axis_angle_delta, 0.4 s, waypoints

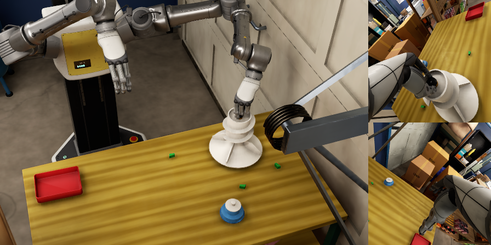R 614 11 527, 0 0 -100, 100 0 0, 104, tips 9 -10 133, 25 112 135, 7 113 135, -11 113 131. L 607 460 216, -1 1 -100, -70 71 1, 11, tips 15 -31 134, 18 -69 135, 7 -47 71, -11 -44 63. Base. Camera 1828 -244 1544, -66 26 -70, 35 94 1

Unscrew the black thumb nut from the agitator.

right position: 0.1 0.0 0.0; rotation: 0.72 -0.67 -0.17 0.1
left position: -0.1 0.0 0.0; rotation: 0.00 -0.01 1.00 13.3; gripper: 0.0; thumb: 0.1 -1.7 -0.5; index: 0.2 1.7 -0.6; middle: 0.0 -0.1 -0.4; ring: 0.0 -0.1 -0.2
base: 0.0 0.0 0.0
